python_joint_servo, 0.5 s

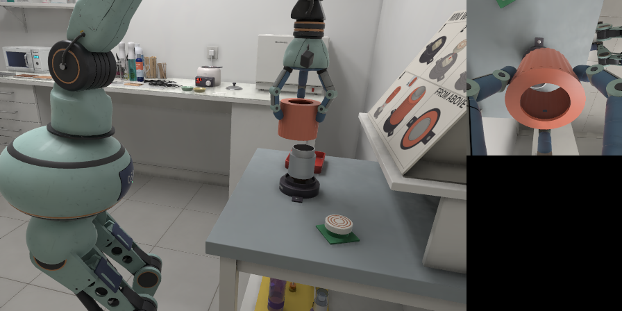R joints 25 22 87 4 64 -159, 473 -215 198, 0 -1 -100, -68 73 0, 76, tips 0 -45 146, 41 24 146, -39 23 146. Torso joints 266. Base. Camera 252 -881 356, 11 93 -36, 99 -11 3
arm.servo_j([0.429, 0.382, 1.511, 0.063, 1.114, -2.775])
arm.gripper.move(0.076)
arm.move_thumb(0.000, -0.045, 0.146)
arm.move_index(0.041, 0.024, 0.146)
arm.move_middle(-0.039, 0.023, 0.146)
torso.move(0.266)
base.move(0.000, 0.000, 0.000)

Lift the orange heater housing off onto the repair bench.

arm.servo_j([0.569, 0.421, 1.708, 0.092, 0.889, -2.772])
arm.gripper.move(0.061)
arm.move_thumb(0.000, -0.014, 0.137)
arm.move_index(0.001, 0.000, 0.130)
arm.move_middle(0.001, 0.003, 0.129)
